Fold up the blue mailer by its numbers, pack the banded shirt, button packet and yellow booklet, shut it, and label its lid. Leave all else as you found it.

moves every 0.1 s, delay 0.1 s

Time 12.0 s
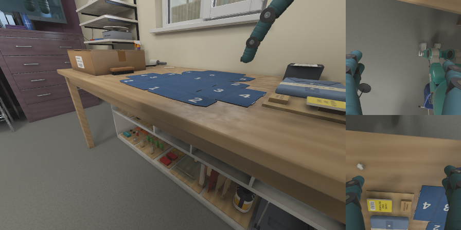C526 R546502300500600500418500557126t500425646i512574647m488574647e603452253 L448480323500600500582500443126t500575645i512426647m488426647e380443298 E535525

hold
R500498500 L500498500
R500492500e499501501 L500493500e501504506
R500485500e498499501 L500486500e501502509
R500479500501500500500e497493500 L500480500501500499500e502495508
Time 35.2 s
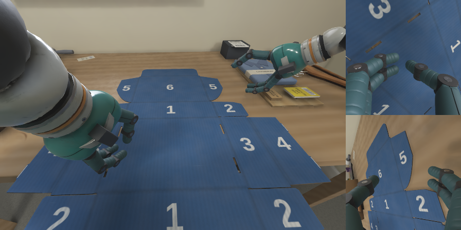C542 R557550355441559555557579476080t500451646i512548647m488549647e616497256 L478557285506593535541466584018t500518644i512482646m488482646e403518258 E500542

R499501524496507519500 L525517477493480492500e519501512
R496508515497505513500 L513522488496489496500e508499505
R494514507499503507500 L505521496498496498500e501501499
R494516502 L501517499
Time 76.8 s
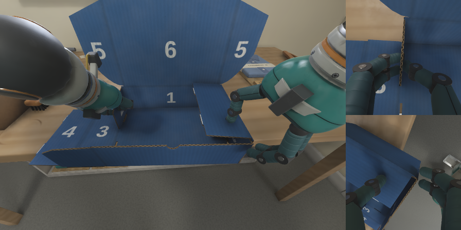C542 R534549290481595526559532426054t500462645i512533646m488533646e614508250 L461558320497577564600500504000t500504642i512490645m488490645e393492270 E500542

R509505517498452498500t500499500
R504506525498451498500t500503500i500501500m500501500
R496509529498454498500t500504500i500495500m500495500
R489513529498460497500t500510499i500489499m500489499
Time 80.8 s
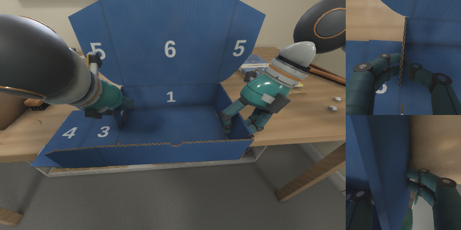C542 R536565308477597498597523508004t500490642i512511644m488511644e607501263 L461558320494577564600500509000t500504642i512491645m488490645e394493270 E500542

R498501511502499483500 L498508501498497500500
R499501506501500491500t500519489i500482492m500481492
hold
hold
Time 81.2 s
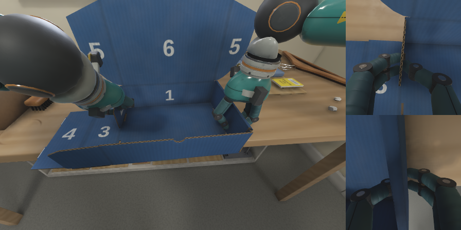C542 R536565310493600499599507509003t500491642i512511645m488512645e601499269 L461558321492577563599500511000t500504642i512491645m488490645e395493271 E500542

hold
R498503501501500489500
R497504501502500477500
R496505501502500472500
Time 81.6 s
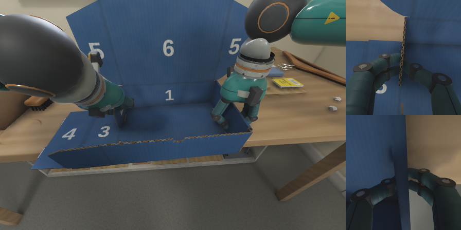C542 R535565310509600501599491509003t500492641i512512645m488512645e594498274 L461558321492577563599500511000t500504642i512491645m488490645e395493271 E500542

R497506501503500473500t500516491i500481491m500480490
R499505501502500481500
R500504501501500490500t500511495i500484492m500483492
Rt500503499i500494498m500494498
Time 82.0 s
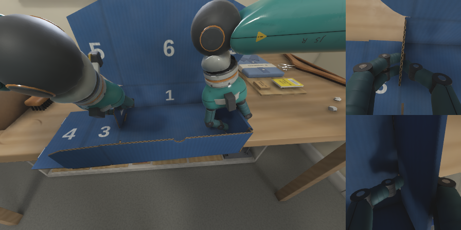C542 R535566310536593503593463509002t500494639i512513646m488513646e581498280 L461558321492577563599500511000t500504642i512491645m488490645e395493271 E500542

Rt500499501i500501500m500501500
Rt500497501i500501500m500502500
Rt500496501i500502500m500502500
Rt500496501i500503500m500503500
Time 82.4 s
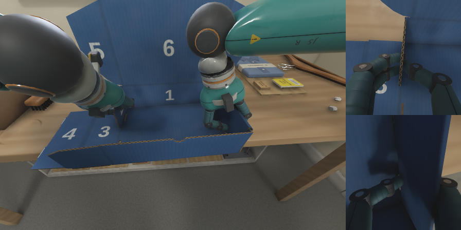C542 R535566310537593504592463509007t500491640i512515646m488515646e581498280 L461558321493577563599500511000t500504642i512491645m488490645e395493271 E500542

Rt500497500i500503499
Rt500498500
hold
hold
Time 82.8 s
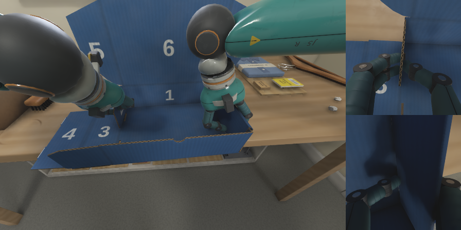C542 R535567310537593504592463509013t500487640i512518645m488518646e581498280 L461558321493577563599500511000t500504642i512491645m488490645e395493271 E500542

R500499501500500501500t500495502i500504501m500504500
R501488501499500506500t500489504
R502475501498500513500t500486505i500504501m500504500e527493494
R504460501497500527500t500487504i500503501
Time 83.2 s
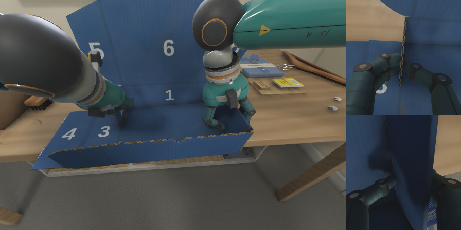C542 R535561310528596503596472509027t500477644i512521646m488522646e586496278 L461558321493577563599500511000t500504642i512491645m488490645e395493271 E500542

R504451501496500540500t500495502i500501500m500499500
R498455505495500546500t500505499i500497499m500497499
R491468509495500546500t500510498i500495499m500495499
R489480511496500538500t500509498
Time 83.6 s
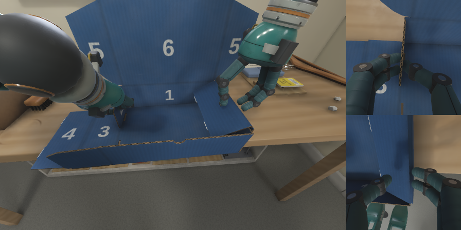C542 R533543312466594496593534509026t500476645i512520646m488520646e609494266 L461558321492577563599500511000t500504642i512491645m488490645e395493271 E500542

R490489510498500526500t500500501i500502501m500503501
R494496506499500513500i500504501m500504501
R498499502t500497501
hold
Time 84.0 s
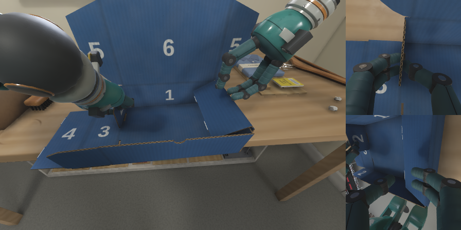C542 R530539314444583495582556508027t500477646i512521646m488522646e611498262 L461558321493577563599500511000t500504642i512491645m488490645e395493271 E500542

hold
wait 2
R499502501
hold
hold
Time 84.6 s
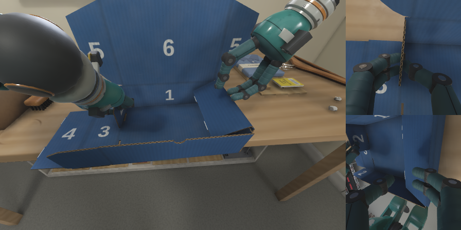C542 R530539314444583495583556508028t500476646i512522646m488522647e611498262 L461558321492577563599500511000t500504642i512491645m488490645e395493271 E500542

hold
R501500501t500492500i500509500m500509500
R504499501t500485500i500516500m500516500
R507498502500500499500t500486500
R510498502
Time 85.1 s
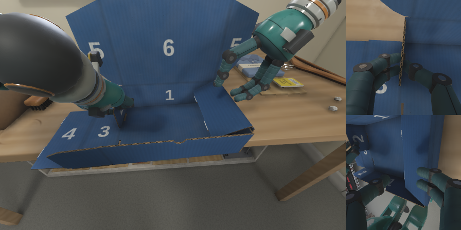C542 R531539315445583495583555508053t500464646i512534647m488534647e611497261 L461558321492577563599500511000t500504642i512491645m488490645e395493271 E500542

R511497503500500499500
R511497503500500498500
R510497503
R510497503500500499500
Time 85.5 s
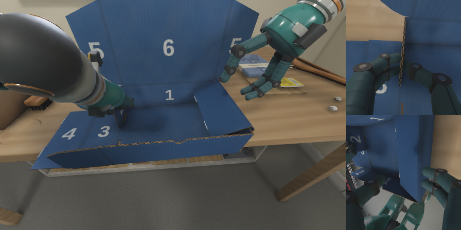C542 R536537315447584495584554508059t500461646i512538646m488538646e613495261 L461558321492577563599500511000t500504642i512491645m488490645e395493271 E500542

R510498502500501499500
R510500502500500498500
R507508502
R504517502
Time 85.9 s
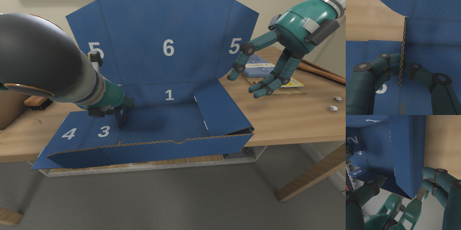C542 R540538316448585495585552508059t500461646i512538646m488538646e615494260 L461558321492577563599500511000t500504642i512491645m488490645e395493271 E500542

R500526501
R495529501
R484524499
R476516498500501498500t500504500i500496500m500496500
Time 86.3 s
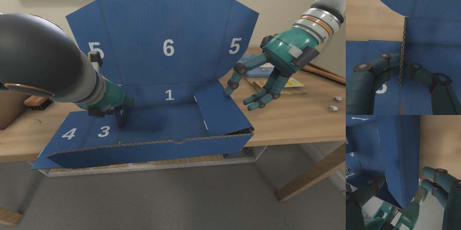C542 R538549316448585495585552508059t500461646i512538646m488538646e612499259 L461558321492577563599500511000t500504642i512491645m488490645e395493271 E500542

R479510499501500493500t500507499i500495500m500495500
R488507500501500487500t500503500i500497500m500497500
R495509501502500483500t500505500i500496500m500496500
R498513501502500482500t500510498i500492499m500491499
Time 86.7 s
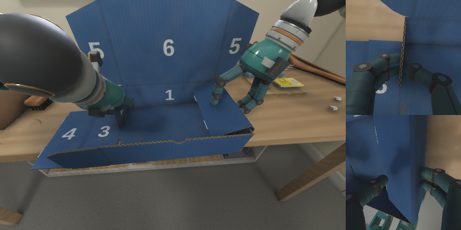C542 R532553316463593497593537509051t500466645i512534646m488534647e606498265 L461558321492577563599500511000t500504642i512491645m488490645e395493271 E500542

R499515500501500488500t500520495i500485497m500484497
R499516500500500495500t500520494i500485496m500484496
R499519500500500498500t500515495
R499521500t500517494i500484497m500483496
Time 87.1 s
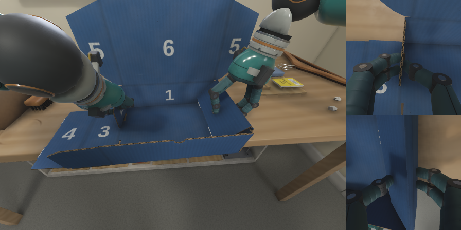C542 R532558316475597498596525509031t500477643i512525644m488526644e602499268 L461558321492577563599500511000t500504642i512491645m488490645e395493271 E500542

R499523499499500498500t500518494m500484497
R500525499499500497500i500484497m500484497
R500501502499500501500t500518494m500484497 L500501502500500500500
R500502503500500500500t500518494i500484497
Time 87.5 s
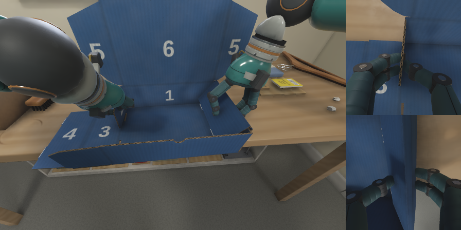C542 R533558316476597499597524510029t500478642i512524644m488524644e602498269 L461558321492577564599501511000t500504642i512491645m488490645e395493271 E500542

Rt500521493i500483496m500483496
Rt500522491i500483495m500482495 Li500515494
L499502501
Rt500520492i500483495
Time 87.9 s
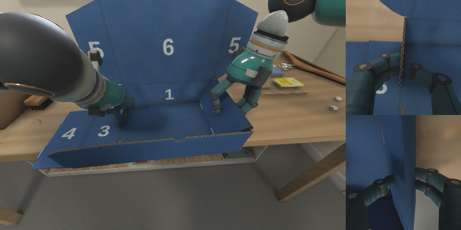C542 R533558317478597500597522510027t500479643i512523645m488523645e602498269 L461557321492577564599501511000t500504642i512491645m488490645e395493271 E500542

R498503500499500500500t500523490i500481494m500480494 L499504500
R498501500498500499500t500524490i500480494 L498507499498500499500
R498500500 L498508498
R500501500m500479493 L498508498
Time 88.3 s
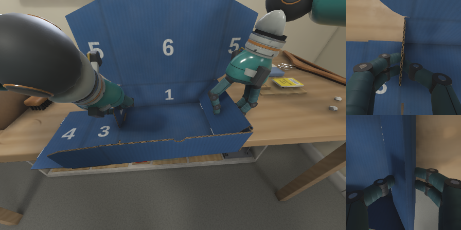C542 R533558316479598498597521510027t500480643i512524645m488524645e601498269 L461558321493577564599500511000t500504642i512491645m488490645e395493271 E500542

R502501500499500503500i500479493
R503502501499500504500
R503502501499500505500
R503502501499501505500
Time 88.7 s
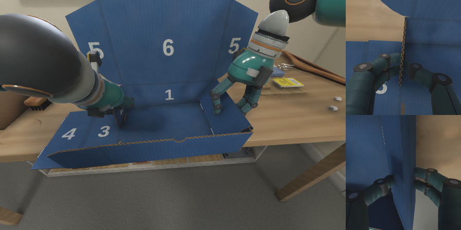C542 R533558317474597497596526510027t500478644i512522645m488522645e603498268 L461558321493577564599500511000t500504642i512491645m488490645e395493271 E500542

R504502501500501504500
R504502501500500503500t500526488i500482494m500482494
R504502501499500502500
hold
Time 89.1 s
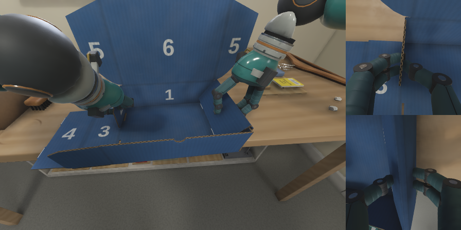C542 R534558317470595497595530510026t500477644i512520645m488521645e605499266 L461558321493577564599500511000t500504642i512491645m488490645e395493271 E500542

hold
hold
Rt500527487i500484495
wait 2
Rt500515495i500492498m500492498
Rt500501500i500499500m500499500
R502502500t500499500i500501500m500501500
R500502500t500499499i500503500m500503500
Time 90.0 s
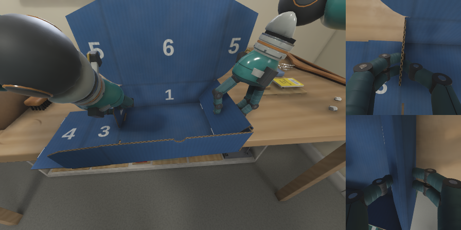C542 R534558317470595497595531510030t500474645i512520645m488521645e605499266 L461558321493577564599500511000t500504642i512491645m488490645e395493271 E500542

R499501500500500500500t500499499i500504500m500504500
R499499500500500501500t500497500i500506501m500506501
R503490497500502505500t500496500i500506501m500506501
R507481492499505509500t500496501i500505501
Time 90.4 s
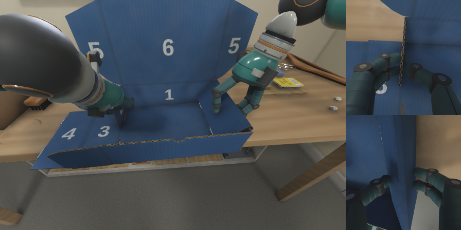C542 R534557316468595497594532509038t500471645i512526645m488526646e606499265 L461558321493577564599500511000t500504642i512491645m488490645e395493271 E500542

R509481485499511510500
R508487479500518508500t500500501i500502501m500502501
R507495471500527504500t500501500
R505500466500534501500
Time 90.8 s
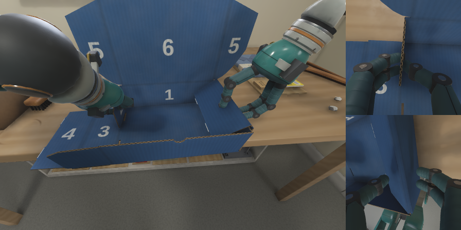C542 R537550309457590506589543489044t500468646i512530646m488530646e618498253 L461558321493577564599500511000t500504642i512491645m488490645e395493271 E500542

R501502464500538500500e515510467
R497502469500538500500
R492503486499524499500
R488505503498509498500
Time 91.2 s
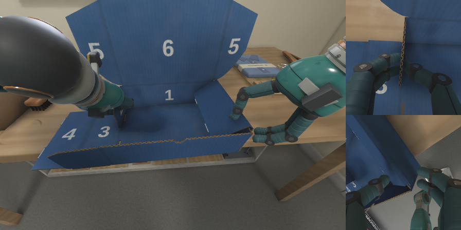C542 R537551295465590527572544446044t500469646i512530647m488530647e621504243 L461558321493577564599500511000t500504642i512491645m488490645e395493270 E500542

R488505510498502498500
R491503507498500499500
R495502504
hold
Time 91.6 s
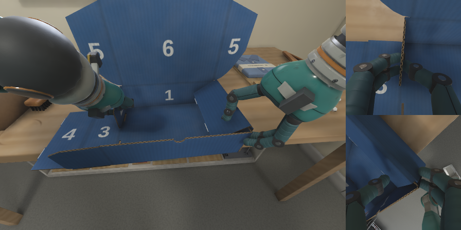C542 R534552298469591526571540442047t500469646i512533647m488533647e617506248 L461558321493577564599500511000t500504642i512491645m488490645e395493270 E500542

Ri500496500m500497499
Rm500496499
R497501502i500495499
R497501505
R497501507i500494499m500495499
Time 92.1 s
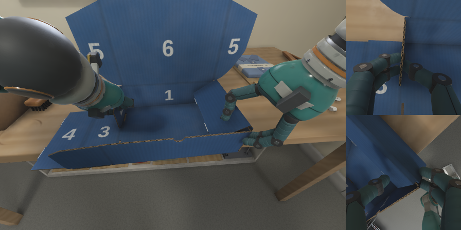C542 R534552298469592526571540442046t500469646i512533647m488532647e616506248 L461558321493577564599500511000t500504642i512491645m488490645e395493270 E500542

R497502506500499500500
R497503504499499499500i500498500m500498500
R497505502498500498500t500507499i500495500m500495500
R498508501496500496500t500515496i500489498m500490498
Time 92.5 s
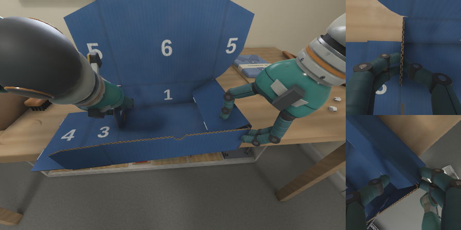C542 R534553300471593524572538442046t500469645i512533646m488531646e615506250 L461558321493577564599500511000t500504642i512490645m488490645e395493270 E500542

R498511501495500494500t500522492i500482496m500483496
R498513500494500494500t500526489i500477494m500478494
R498513500494500494500t500520491i500479494
R498513500494499494500t500517493i500478494m500483495
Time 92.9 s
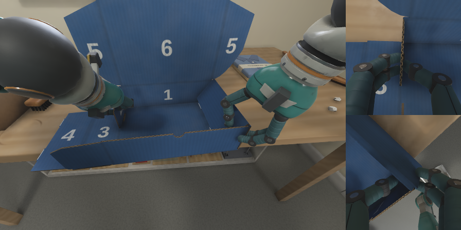C542 R534557299480596517575526439014t500490639i512523644m488518643e611506255 L461558321493577564599500512000t500504642i512490645m488490645e395493270 E500542

R497513501495499495500t500511496i500483496
R497513502496500496500t500507498m500489498
R497513502496500497500t500506498i500486497m500490498
R497514501497500498500
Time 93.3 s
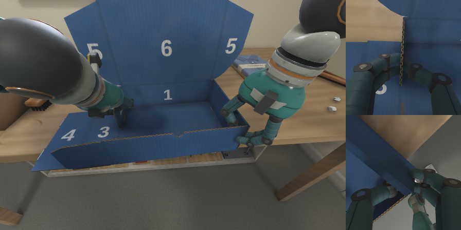C542 R535560299489599510577515438001t500497637i512517642m488512642e607506259 L461558321492577564599500512000t500504642i512490645m488490645e395493271 E500542

R498511501500500501500m500491497 Li500516493
R499510500502500504500
R500509500504500507500
R501508499506500509500
